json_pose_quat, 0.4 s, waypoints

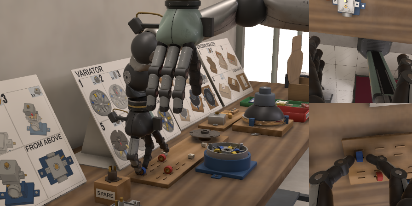R 637 -37 900, 0 -7 -100, -2 -100 7, 19, tips 0 -20 145, 23 103 129, 0 17 147, -23 101 131. L 414 255 1152, 0 0 -100, 0 -100 0, 126, tips 0 76 145, 23 -74 147, 0 -74 147, -23 -74 147. Base. Camera 110 1018 1309, 41 -89 -21, -91 -42 0
{"right": {"position": [0.637, -0.037, 0.900], "rotation": [0.033, 0.999, -0.010, 0.002], "gripper": 0.019, "thumb": [0.000, -0.020, 0.145], "index": [0.023, 0.103, 0.129], "middle": [0.000, 0.017, 0.147], "ring": [-0.023, 0.101, 0.131]}, "left": {"position": [0.414, 0.255, 1.152], "rotation": [0.001, 1.000, 0.001, -0.001], "gripper": 0.126, "thumb": [0.000, 0.076, 0.145], "index": [0.023, -0.074, 0.147], "middle": [0.000, -0.074, 0.147], "ring": [-0.023, -0.074, 0.147]}, "base": [0.000, 0.000, 0.000]}

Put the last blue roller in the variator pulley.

{"right": {"position": [0.637, -0.036, 0.897], "gripper": 0.016, "thumb": [0.000, -0.018, 0.145], "index": [0.023, 0.102, 0.130], "middle": [0.000, 0.014, 0.147], "ring": [-0.023, 0.103, 0.129]}}
